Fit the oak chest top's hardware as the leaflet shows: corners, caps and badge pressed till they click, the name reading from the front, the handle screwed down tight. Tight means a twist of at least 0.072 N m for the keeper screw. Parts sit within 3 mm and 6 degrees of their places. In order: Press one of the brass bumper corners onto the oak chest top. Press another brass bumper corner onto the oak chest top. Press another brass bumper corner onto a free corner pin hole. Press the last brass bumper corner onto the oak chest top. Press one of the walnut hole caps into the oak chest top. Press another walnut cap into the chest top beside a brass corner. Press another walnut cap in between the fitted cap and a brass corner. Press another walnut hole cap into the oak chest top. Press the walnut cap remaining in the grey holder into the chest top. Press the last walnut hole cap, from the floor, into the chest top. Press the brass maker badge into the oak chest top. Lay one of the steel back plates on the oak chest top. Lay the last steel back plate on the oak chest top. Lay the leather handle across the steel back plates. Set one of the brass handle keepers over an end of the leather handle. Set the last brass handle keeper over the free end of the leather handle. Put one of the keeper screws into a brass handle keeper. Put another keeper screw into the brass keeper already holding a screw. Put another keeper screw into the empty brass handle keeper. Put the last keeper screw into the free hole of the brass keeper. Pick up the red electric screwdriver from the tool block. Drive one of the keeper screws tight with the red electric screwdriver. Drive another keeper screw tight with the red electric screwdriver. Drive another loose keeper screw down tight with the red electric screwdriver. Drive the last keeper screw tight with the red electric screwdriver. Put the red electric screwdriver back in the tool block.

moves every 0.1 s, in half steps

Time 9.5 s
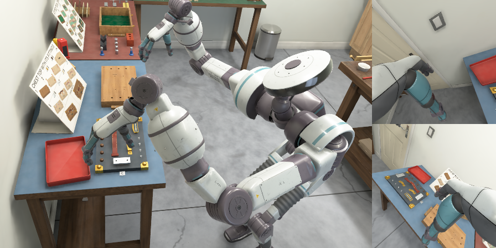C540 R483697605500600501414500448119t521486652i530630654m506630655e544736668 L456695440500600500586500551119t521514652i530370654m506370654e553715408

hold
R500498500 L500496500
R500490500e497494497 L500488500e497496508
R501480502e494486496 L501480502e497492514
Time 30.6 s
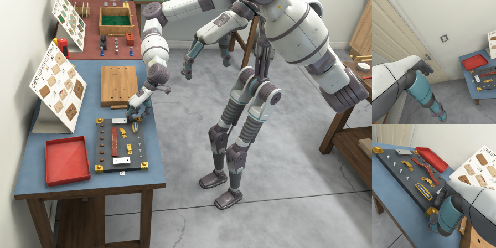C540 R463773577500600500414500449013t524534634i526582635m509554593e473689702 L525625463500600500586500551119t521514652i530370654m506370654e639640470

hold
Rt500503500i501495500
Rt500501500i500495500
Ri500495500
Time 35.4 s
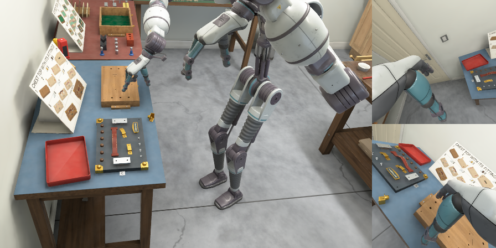C540 R456753620500600500414500449084t522486652i522627653m508554593e482667744 L525625463500600500586500551119t521514652i530370654m506370654e639640470

R504500494497494497500t500508501i500495501
R508500484495488493500t500511501i500493501
R516500472492482490500t499512500i499494499
R522500460490476487500t499511500i499494499
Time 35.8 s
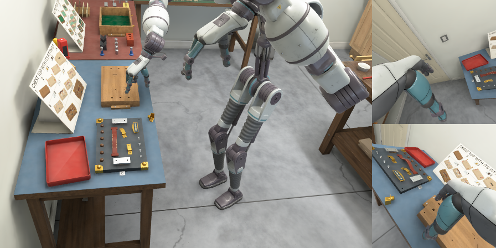C540 R457753617503600498417501444069t522496653i522617656m508554593e482666744 L525625463500600500586500551119t521514652i530370654m506370654e639640470

R526500454487470484500t500511500
R527500450486468482500t500511500i500495499e487490484
R527500450486468482500t500511500i500493499
R527498450486468482500t500511500i501491500
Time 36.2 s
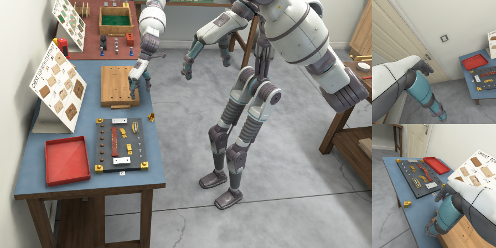C540 R464753606517598490434504425050t521511653i521609655m508554593e479665740 L525625463500600500586500551119t521514652i530370654m506370654e639640470

R529502449485468480500t500510500i500490500
R529500449485468480500t500509500i500489500
R527500450485468480500t500508500i500489500
R526500448486468482500t500499500i500498500
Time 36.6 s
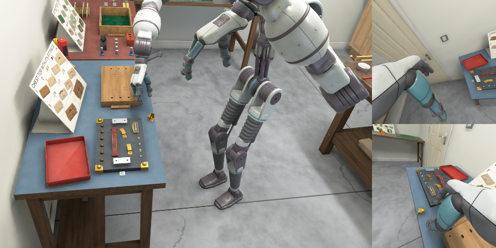C540 R471753595533593487454504411032t521522653i521596655m508554593e475665733 L525625463500600500586500551119t521514652i530370654m506370654e639640470

R524504453486468482500t501505499i501494499m500500498
R522508458486470482500t500499500i500498500m500501500
R517534467488478488500t500503500i500496500m500500501e495540461
R514560477492490492500t500503500i500497500m500500501
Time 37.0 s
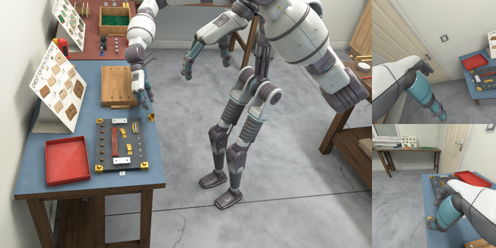C540 R476756586546588487474500404029t522524653i522592655m508555592e472670723 L525625463500600500586500551119t521514652i530370654m506370654e639640470

R508562488498498496500t500510499i501490499m500500497
R503544497500500500500t500501500i500499500m501500500
R500520500t500504500i500496500m500500499
Rt499496501i499504501m500500502
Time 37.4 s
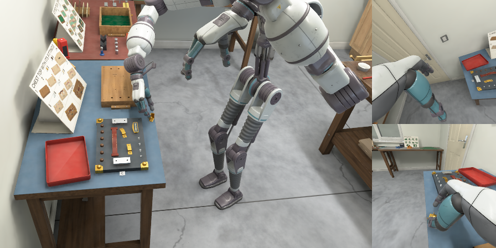C540 R477765584547587487475499403021t522529653i522587654m509554591e473677720 L525625463500600500586500551119t521514652i530370654m506370654e639640470

hold
R500500500t500497500
R500502500
R500510500t500499500
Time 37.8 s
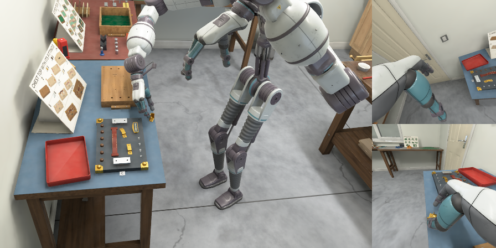C540 R477766585547587487475499403025t521526653i522590655m509554593e473677720 L525625463500600500586500551119t521514652i530370654m506370654e639640470

R500520500498500501500
R500528500
R500530500498498501500
R498522501
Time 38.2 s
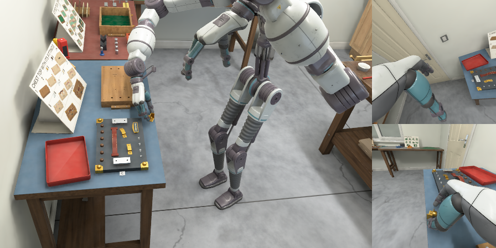C540 R477771585547587486475498403026t521525653i522590655m509554593e474680719 L525625463500600500586500551119t521514652i530370654m506370654e639640470

R500514500498500501500
R500510500
R502510499e498500496
hold
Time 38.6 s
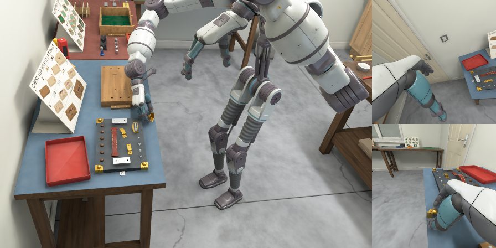C540 R477774585547587486475497403026t521525653i522590655m509554593e474682719 L525625463500600500586500551119t521514652i530370654m506370654e639640470

hold
R500502500
Rt500504500i501495500
Rt500506500i501493500
R500502500
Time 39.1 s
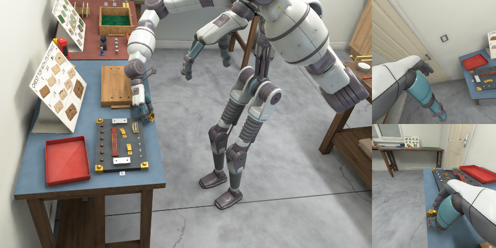C540 R477774585547587486475497403022t522528653i523586655m509554593e474681718 L525625463500600500586500551119t521514652i530370654m506370654e639640470

Rt500505500i501494500
Rt499505500i500494500
Rt499505500i500494500
Rt499503499i500496499
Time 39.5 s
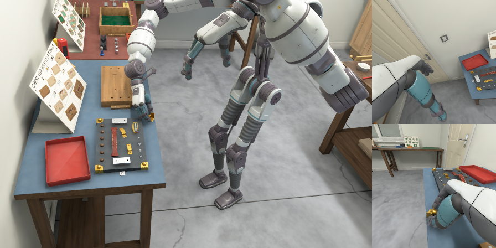C540 R477774585547587486475497403016t522531654i523581656m509554593e474681718 L525625463500600500586500551119t521514652i530370654m506370654e639640470

Rt500509497i502491497m500500498
Rt500515496i502485495m500499496
Rt500516496
R500498500t500511498i501491498m500500496
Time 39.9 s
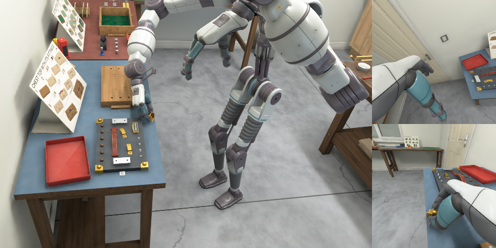C540 R477774585547587486475497403014t522532653i523579655m509554589e474681718 L525625463500600500586500551119t521514652i530370654m506370654e639640470

R500492500t500512497i501490497m500500496
R500486500t501508499i501494499m500500496
R500484500m500500496
R500490500m500500496
